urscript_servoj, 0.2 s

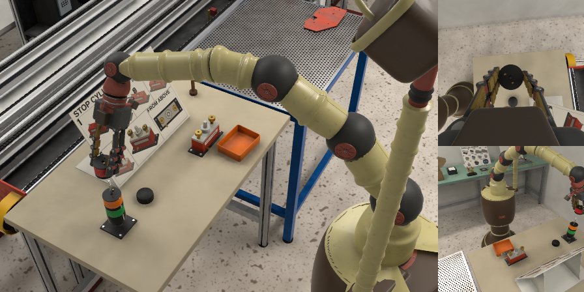R joints -25 39 8 58 27 71 -86, 682 440 278, -10 43 -90, 98 22 0, 55. Torso joints 174. Base. Camera -318 938 1383, 52 -49 -70, -69 -72 -2
servoj([-0.4390, 0.6790, 0.1478, 1.0073, 0.4768, 1.2369, -1.4950])
rq_move(149)
set_torso([0.174])
set_base([0.000, 0.000, 0.0000])

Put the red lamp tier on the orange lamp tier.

servoj([-0.4365, 0.6796, 0.1538, 1.0125, 0.4789, 1.2278, -1.5030])
rq_move(170)
set_base([0.000, 0.000, 0.0001])
